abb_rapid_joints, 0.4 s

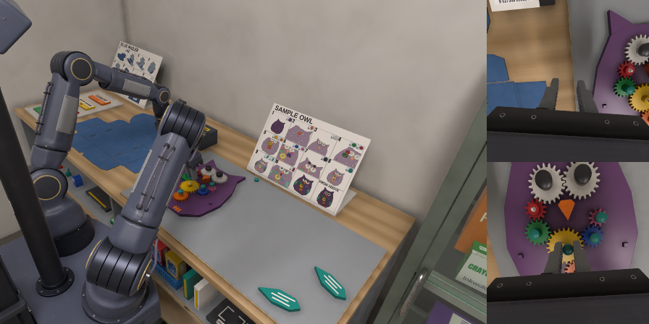R joints -30 51 10 83 -39 56 60, 499 74 81, 21 -1 -98, 0 -100 1, 17. L joints -8 32 -17 85 -10 50 -11, 562 266 112, 21 -4 -98, -17 -99 0, 29. Torso joints 507. Base. Camera -141 -694 799, 65 53 -55, 67 -74 7
T_ROB_R: MoveAbsJ [-30.5,50.9,10.3,82.9,-39.3,56.0,60.3], vmax, fine, tool0;
T_ROB_R: g_MoveTo 16.8;
T_ROB_L: MoveAbsJ [-8.4,32.0,-16.5,85.3,-10.0,50.4,-11.1], vmax, fine, tool0;
T_ROB_L: g_MoveTo 29.0;
Set_torso [507.1];
Set_base [0.0,0.0,0.0];

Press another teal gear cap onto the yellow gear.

T_ROB_R: MoveAbsJ [-31.4,51.9,9.9,83.6,-39.6,54.5,61.8], vmax, fine, tool0;
T_ROB_R: g_MoveTo 0.0;
Set_base [0.1,-0.1,0.0];
